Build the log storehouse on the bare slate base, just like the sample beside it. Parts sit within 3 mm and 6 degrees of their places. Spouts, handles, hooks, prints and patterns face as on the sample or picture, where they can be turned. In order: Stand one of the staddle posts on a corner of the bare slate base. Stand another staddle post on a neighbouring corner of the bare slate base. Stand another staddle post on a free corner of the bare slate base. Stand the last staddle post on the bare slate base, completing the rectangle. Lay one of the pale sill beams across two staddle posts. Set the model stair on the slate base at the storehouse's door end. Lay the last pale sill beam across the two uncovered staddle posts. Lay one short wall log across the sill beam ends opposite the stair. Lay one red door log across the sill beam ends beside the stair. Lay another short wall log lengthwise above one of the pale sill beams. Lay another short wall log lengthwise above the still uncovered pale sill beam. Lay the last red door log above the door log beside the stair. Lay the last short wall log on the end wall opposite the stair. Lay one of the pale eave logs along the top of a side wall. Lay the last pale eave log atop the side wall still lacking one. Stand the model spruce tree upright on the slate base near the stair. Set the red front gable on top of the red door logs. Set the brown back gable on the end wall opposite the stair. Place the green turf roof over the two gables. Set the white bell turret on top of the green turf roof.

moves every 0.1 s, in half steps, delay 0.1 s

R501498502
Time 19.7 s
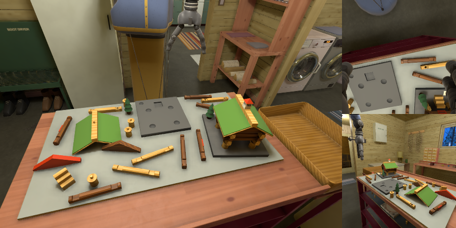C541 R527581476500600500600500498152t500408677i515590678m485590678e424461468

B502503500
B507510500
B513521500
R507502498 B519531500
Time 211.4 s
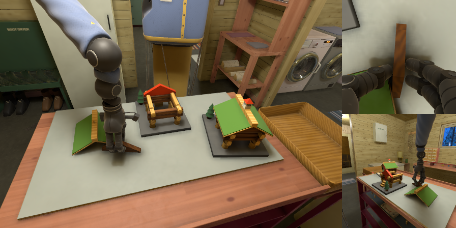C541 R458638361500600499498499400019t500479676i515519678m485521678e389504432

Rt500499500i500500499m500496501
Rm500500501
Rt500505498i500496498m500499499
Rt500510497i500493498m500496498
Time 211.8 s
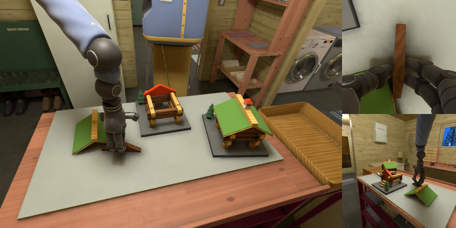C541 R458638361500600499498499400017t500479677i515518678m485519679e389504432

R501494502t500512496i500491498m500494497
R501478502
R502458501i500491497m500493497
R502436501
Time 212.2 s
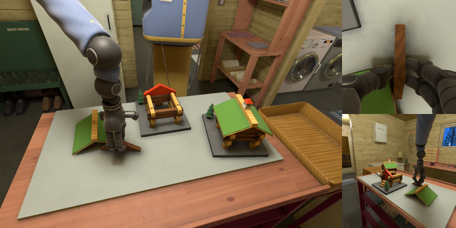C541 R458636361500600499498499400013t500482676i515517678m485519678e388504432

R503422505e497462505
R510410509e496452507
R521404516e500452506
R537414530502496501500e505456505
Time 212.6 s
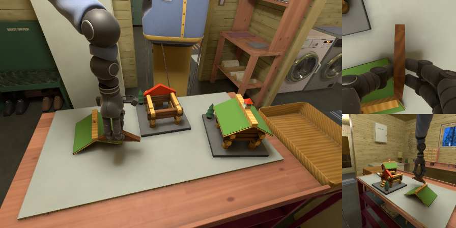C541 R459621362500600499498499400013t500482676i515517678m485519677e386495434

R554426545502490501500e512460501
R568440555502488501500e519466497
R577452561502486501500e525476492
R580464566502484501500e527480491
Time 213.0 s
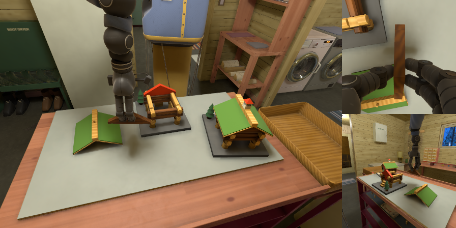C541 R471604372500600499505499400013t500482676i515517678m485518677e388485435

R580474566500484500500
R582480567500486500500
R580486566502486501500e548476484
R576494563502486501500e555460486
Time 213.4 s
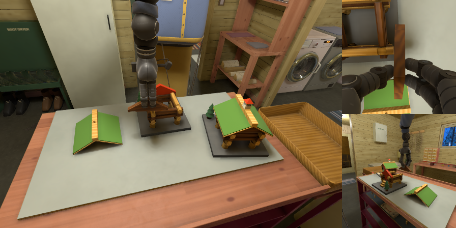C541 R487600386500600499516499401013t500482676i515517678m485518677e394481433

R570500558502488501500e549472486
R558506548502492499500e535498486
R544512536501494498500
R524518521
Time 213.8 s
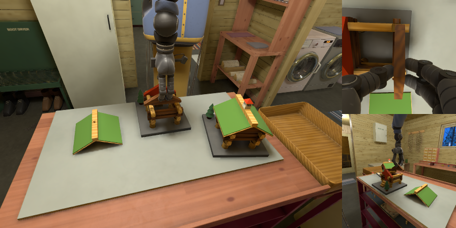C541 R501601397499600499523500403013t500482676i515517678m485518677e405475430

R508520508
hold
R503502503
hold
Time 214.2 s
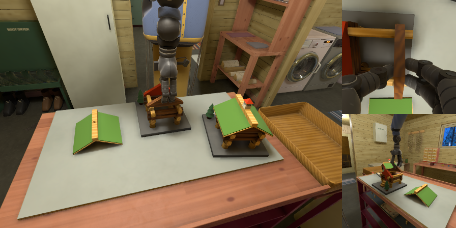C541 R503604398500600499524499403013t500482676i515517678m485518677e407478429

hold
R501500502501502498500
R499506504501504496500
R499512504501504496500
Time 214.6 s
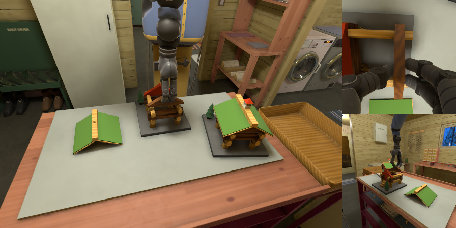C541 R503605399501600500523499403013t500482676i515517678m485518677e406478428

R501514504499502496500
R503514503499502498500
R501512502
R503510503
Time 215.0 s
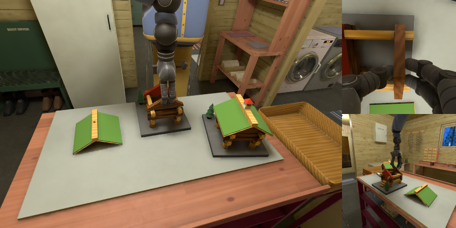C541 R503608399503600499521499402013t500482676i515517678m485518677e404482429

R501508502
R501506502
R501504502
Rt500509497i500491497
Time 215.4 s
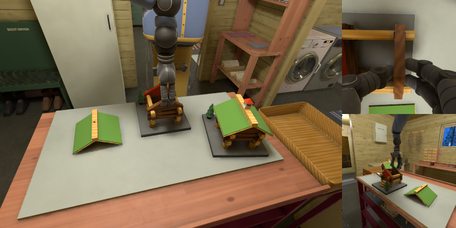C541 R503610399503600499521499402013t500482676i515517678m485519677e404483428

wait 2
Rt500507498i500493498m500495499
Rt500502499i500498499m500498499
Rt500499500i500501500m500501500
Rt500498500i500502500m500502500
Rt500497500i500503500m500503500
Rt500496500i500504500m500504500
Rt500496500m500502500
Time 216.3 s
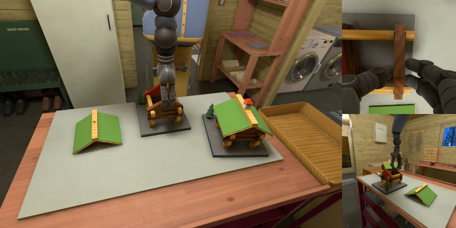C541 R503611399503600499521499402017t500480677i515519678m485520678e404484428

Ri500503500
R501494502
R501480502e499486504
R500464500m500501500
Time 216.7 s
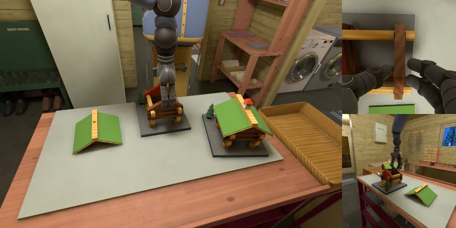C541 R503611399503600499521499402025t500476677i515523678m485523678e404483428

R496450501
R486448498500498500500t500496500i500504500m500504500
R462466494500490500500m500504500
R441486489501482502500e455488523
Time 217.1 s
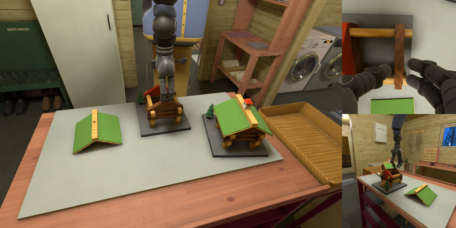C541 R501602399503600499522498402027t500475677i515524678m485524678e401478431

R435498487501474502500e459490522
R443500489499466502500t500499500e461492521
R448500493500462500500e466494520
R450502493499462502500
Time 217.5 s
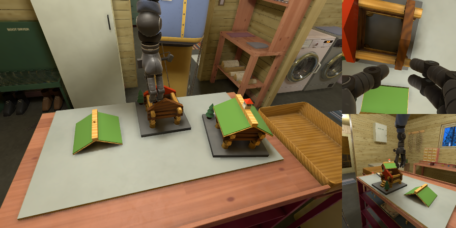C541 R488601396503600500540499408033t500471677i515527678m485527678e392475435

R453504492499464502500
R451504491499462502500
R449504491500462500500
R450504493500464500500e475494518
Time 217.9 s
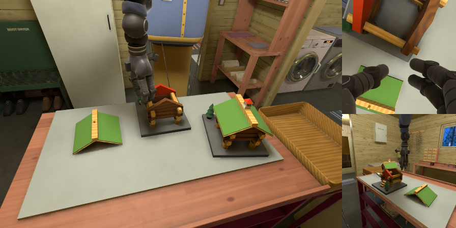C541 R476602393502600501564499423034t500471677i515527678m485527678e386474439

R450506493499462502500e475492518
R453506492498462501500
R453508492499462502500
R451506491499462502500
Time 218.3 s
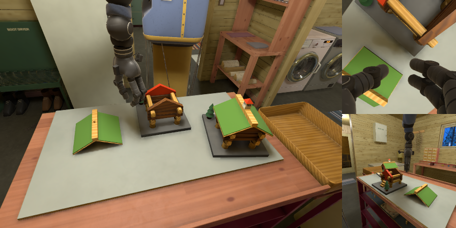C541 R465603391502600501583499444034t500471677i515527678m485527678e380472443

R451508491499462502500
R451508491498464499500e477500517
R450508493498464499500e473508518
R450508493498462501500e465532516
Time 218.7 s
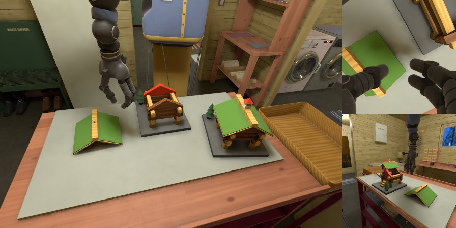C541 R454606389501600501595499469034t500471677i515527678m485527678e375472447

R450512493499462502500e467532514
R451512491499462502500e474520514
R453514492499462502500e480510513
R454514492498464499500e473524516
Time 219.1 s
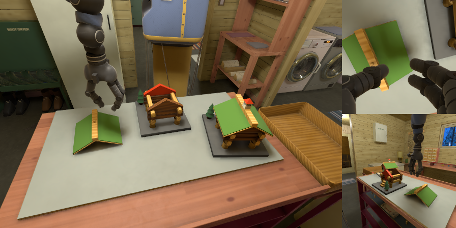C541 R443608386501600500600499496034t500471677i515527678m485527678e368476451

R453516492498464499500e464540518
R450522493498464501500
R454530492499470502500
R464536495500480500500
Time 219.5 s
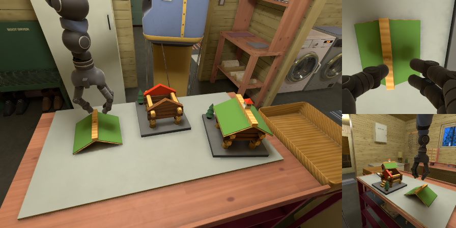C541 R434612384501600500598499520034t500471677i515527678m485527678e362481454

R480532497
R493524502
R501512504499500502500
hold
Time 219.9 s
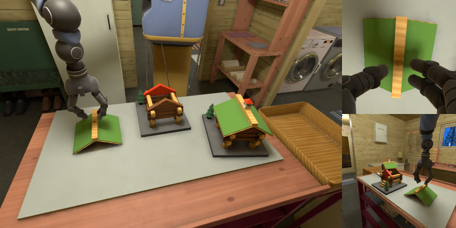C541 R427620383501600500595499532034t500471677i515527678m485527678e360485455

hold
hold
hold
R502510501
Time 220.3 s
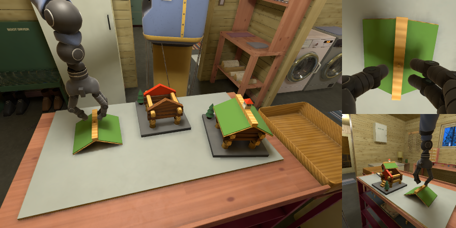C541 R427621383501600500595499532034t500471677i515527678m485527678e360485455

R504522501e495532497
R503528503e490548497
R501530502t500505500i500496500m500496500
R500528500t500506500i500495500
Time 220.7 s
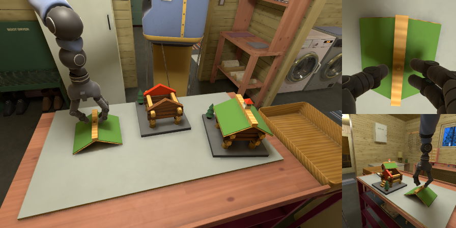C541 R427626383500600500595499532034t500471677i515527678m485527678e359491454

R503520503498498499500t500506500i500495500m500496500
R503510503t500506500i500495500m500496500
R503506503t500506500i500495500m500496500
Rt500500499i500495500m500496500
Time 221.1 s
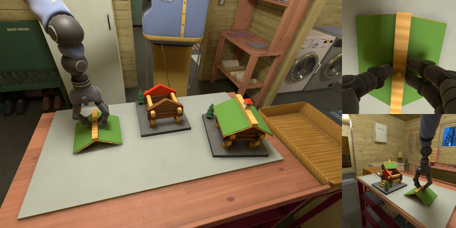C541 R427630383501600500594499533022t500478677i515522678m485523678e359494453

Rt500499499i500500499m500496500
R501498502t500507498i500496498m500497499
Rt500517494i500490496m500492497
Rt500524490i500484494m500486494
Rt500524489i500482493m500484493
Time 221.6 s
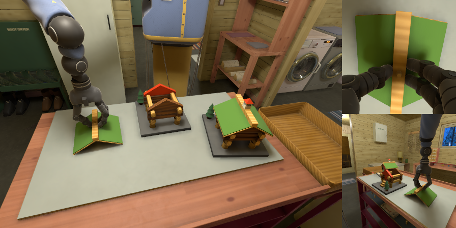C541 R427631383501600500594499533018t500479677i515520678m485520678e359495453

R501494502t500523490
R501482502
R504466501
R507444504m500483494
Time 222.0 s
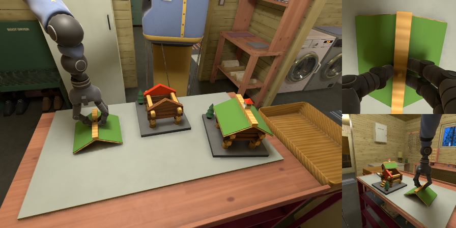C541 R427629383501600500594499533016t500481676i515520678m485520677e359494454

R515426506
R528412511e505458505
R542410519e512454501
R557408521500502500500e517452498
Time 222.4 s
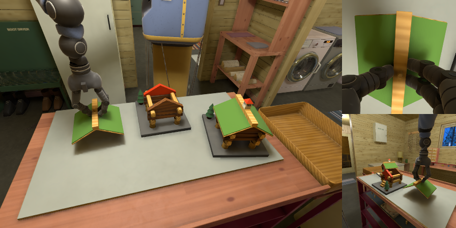C541 R431614385501600499594499533016t500482676i515520678m485520678e358487456

R565418527502504501500
R575424530
R582434534502502501500
R586440535500502500500
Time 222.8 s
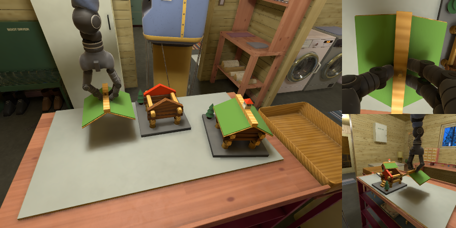C541 R445597390501600499595500531016t500482676i515520678m485520678e362478455

R589446538500502500500e539468479
R593454539e552452476
R597460540502504499500e562442477
R597470540e560458474
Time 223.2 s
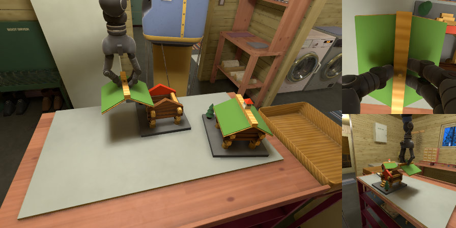C541 R464587398500600499596500530016t500482676i515520678m485520678e372469450

R597476540e555478471
R599486540501502498500e559494466
R597498542e562502462
R589516540500502500500e560512460
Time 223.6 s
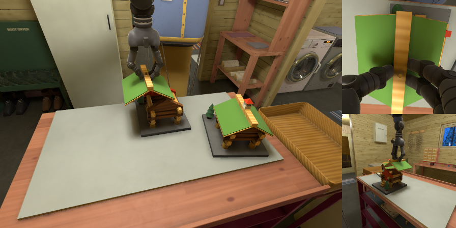C541 R484584407501600500596499527016t500482676i515520678m485520678e386462444

R576530532500502500500e551522462
R550542521501502498500e535532470
R529544514e518534478
R513538507
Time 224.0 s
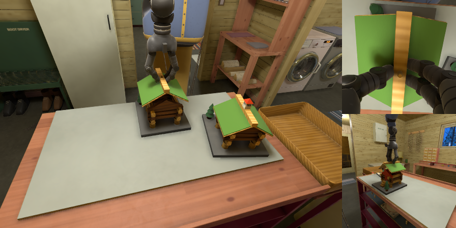C541 R498591412501600500597500526016t500482676i515520678m485520678e398465436

R505528505
R501512502
hold
hold
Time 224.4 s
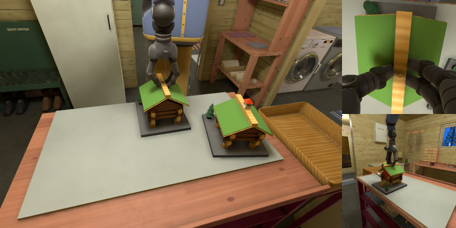C541 R499597413501600500597499526016t500482676i515520678m485520678e400470434

hold
R499502502
R499510502t500521491m500482493
R499516502501502498500
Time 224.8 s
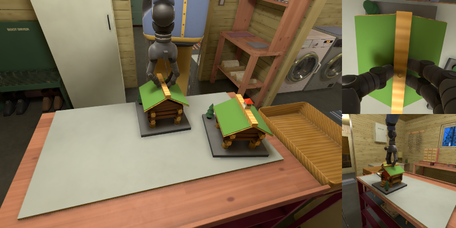C541 R499598413501600500597499526016t500482676i515520678m485520678e399470434

R501516502
R501514502
R503512503
R503508503
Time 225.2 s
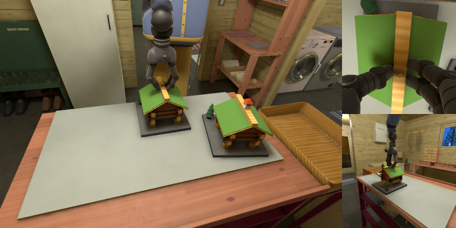C541 R498601413502600500597498525016t500481676i515520678m485520678e399473433

R504506501
hold
R501498502
hold
hold
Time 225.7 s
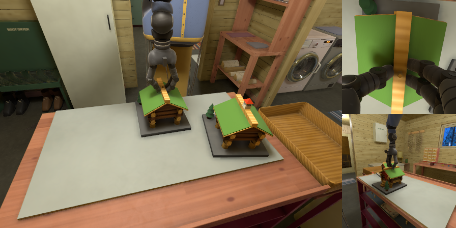C541 R498603413502600500597498525016t500482676i515520678m485520678e399474433

Rt500516494i500486496m500486495
Rt500506498i500495499m500495499
Rt500499500i500501500m500501500
Rt500498500i500502500m500502500
Rt500497500i500503500m500503500
Rt500496500i500504500m500504500
hold
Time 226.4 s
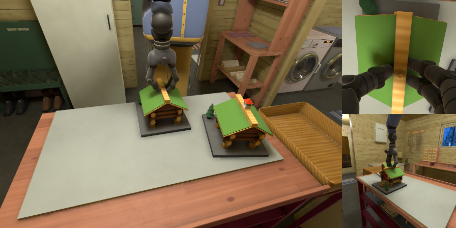C541 R498603413502600500597498525022t500479677i515523678m485523678e399474433

Rt500496500i500501500m500501500
hold
hold
R503496503
R501480502
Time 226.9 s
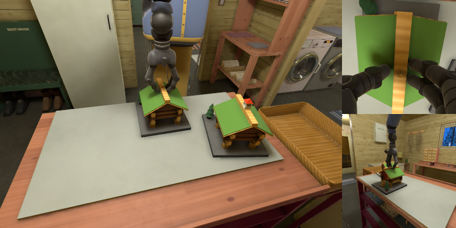C541 R498603413502600500597498525029t500474677i515525678m485525678e399474433

R502460501e495474511
R504442501e496462515
R509438504t500496500i500504500m500504500
R532458511t500492500i500507500m500508500
